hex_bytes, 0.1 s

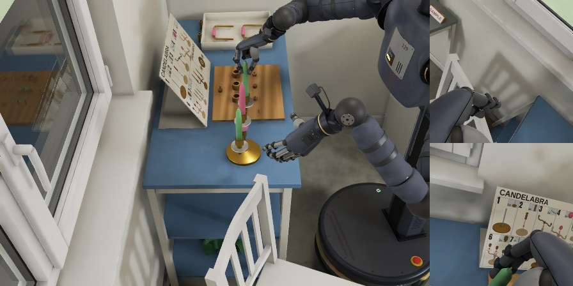R 43 1032 1348, -13 96 -26, -91 -1 42, 11, tips 15 32 124, 24 57 125, 6 60 125, -10 43 56, -22 42 51. L 122 938 942, -39 55 74, 64 -42 65, 96, tips 15 12 123, 21 -106 124, 4 -106 125, -13 -107 122, -28 -104 102. Base. Camera 1332, -4 72 70, 100 6 0

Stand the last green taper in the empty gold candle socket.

7FE7FF80B800800800FFF800800800800800800800800800800800800800800800800800800800800800000800800800800800800800800800800800800800800800800800800
